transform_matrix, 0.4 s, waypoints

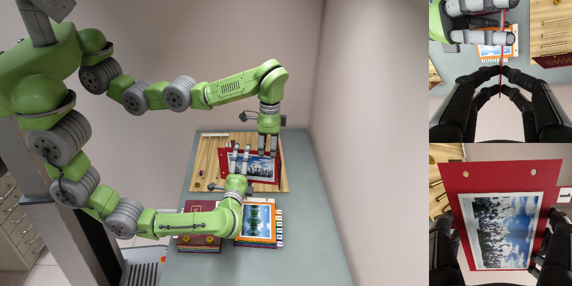R 559 -56 244, 33 94 0, -4 1 100, 126, tips 18 -77 144, 18 79 144, -18 80 144, -18 -76 145. L 633 -86 315, -1 -4 -100, 31 95 -4, 0, tips 18 7 146, 18 -6 146, -18 -6 146, -18 6 146. Base. Camera 465 -847 904, 0 82 -57, 100 -5 -7
right matrix: -0.943 -0.035 0.330 0.559 0.330 0.010 0.944 -0.056 -0.037 0.999 0.003 0.244; gripper: 0.126; thumb: 0.018 -0.077 0.144; index: 0.018 0.079 0.144; middle: -0.018 0.080 0.144; ring: -0.018 -0.076 0.145
left matrix: -0.950 0.311 -0.010 0.633 0.311 0.949 -0.039 -0.086 -0.003 -0.040 -0.999 0.315; gripper: 0.000; thumb: 0.018 0.007 0.146; index: 0.018 -0.006 0.146; middle: -0.018 -0.006 0.146; ring: -0.018 0.006 0.146
base: 0.000 0.000 0.000

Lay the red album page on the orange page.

right matrix: -0.943 -0.035 0.330 0.559 0.330 0.010 0.944 -0.056 -0.036 0.999 0.002 0.245; gripper: 0.121; thumb: 0.018 -0.065 0.148; index: 0.018 0.055 0.151; middle: -0.018 0.054 0.151; ring: -0.018 -0.053 0.152
left matrix: -0.951 0.310 -0.011 0.633 0.311 0.950 -0.038 -0.087 -0.001 -0.040 -0.999 0.315; gripper: 0.001; thumb: 0.018 0.008 0.146; index: 0.018 -0.007 0.146; middle: -0.018 -0.007 0.146; ring: -0.018 0.007 0.146
